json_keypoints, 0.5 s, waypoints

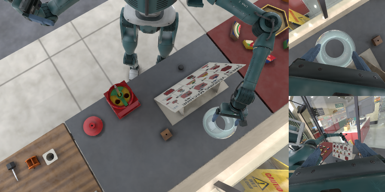R 329 -279 597, 20 98 -7, 98 -21 -8, 110. L 580 435 173, 39 -1 -92, -7 -100 -2, 99. Base. Camera 734 52 1145, -24 -3 -97, -11 99 0
{"right": {"points": [305.3, -395.9, 605.7, 266.0, -265.2, 602.4, 392.8, -292.0, 592.3]}, "left": {"points": [533.5, 436.0, 283.8, 575.4, 375.4, 171.9, 584.3, 494.5, 174.4]}, "base": [0.0, 0.0, 0.000]}

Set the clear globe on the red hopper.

{"right": {"points": [305.2, -395.7, 605.7, 265.9, -265.0, 602.3, 392.7, -291.9, 592.3]}, "left": {"points": [579.0, 390.5, 454.3, 611.3, 328.6, 342.5, 637.4, 434.7, 344.6]}}
